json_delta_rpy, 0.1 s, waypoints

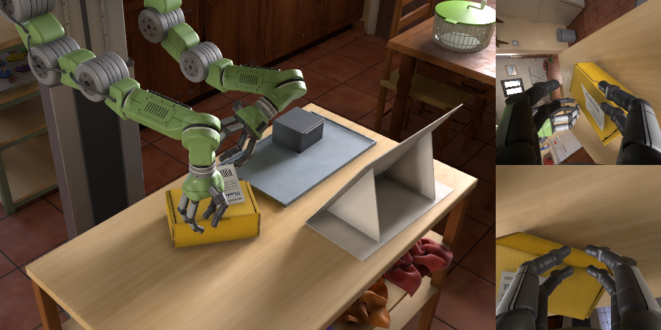R 615 -23 91, 0 1 -100, -4 -100 -1, 20, tips 18 -18 147, 18 18 147, -18 21 147, -18 -16 145. L 479 112 160, -2 -84 -55, 2 55 -84, 58, tips 18 37 147, 18 -37 147, -18 -37 147, -18 43 144. Base. Camera 1579 -600 1068, -66 48 -59, 57 82 3

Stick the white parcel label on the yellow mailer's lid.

{"right": {"position": {"x": -1.4, "y": -2.3, "z": -6.6}, "rotation": {"roll": -0.3, "pitch": -0.1, "yaw": 0.1}, "thumb": {"thumb_x": 0.3, "thumb_y": -0.4, "thumb_z": -0.1}, "index": {"index_x": 0.0, "index_y": 1.1, "index_z": 0.4}, "middle": {"middle_x": 0.0, "middle_y": -2.4, "middle_z": 0.0}, "ring": {"ring_x": 0.0, "ring_y": -2.1, "ring_z": 2.4}}, "left": {"position": {"x": -0.5, "y": 44.2, "z": 23.5}, "rotation": {"roll": 0.2, "pitch": 0.3, "yaw": -0.3}, "grip": 0.47, "thumb": {"thumb_x": 0.0, "thumb_y": 0.7, "thumb_z": 0.1}, "index": {"index_x": 0.0, "index_y": -1.4, "index_z": 0.0}, "middle": {"middle_x": 0.0, "middle_y": -1.4, "middle_z": 0.0}, "ring": {"ring_x": 0.0, "ring_y": -0.6, "ring_z": 1.8}}, "base": {"forward": 0.0, "left": -0.5, "turn_left": 0.0}}
